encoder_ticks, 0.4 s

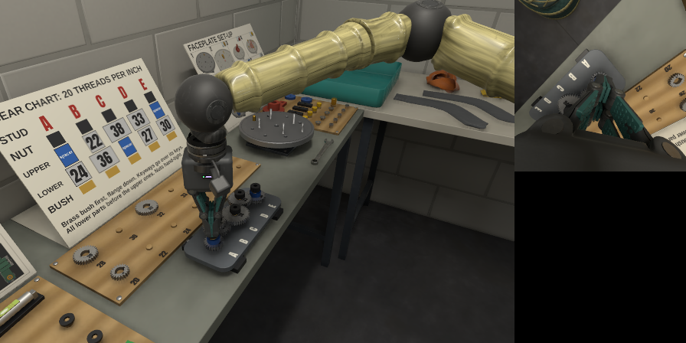R joints 101 24 79 98 -81 -82 -59, 727 47 78, 0 0 -100, 75 66 0, 0. Torso joints 565. Camera 356 402 509, 51 -67 -53, -79 -61 1
3198,2318,2943,3166,1129,1118,1380,0,565

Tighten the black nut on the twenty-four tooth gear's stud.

3181,2320,2966,3166,1116,1099,853,0,564
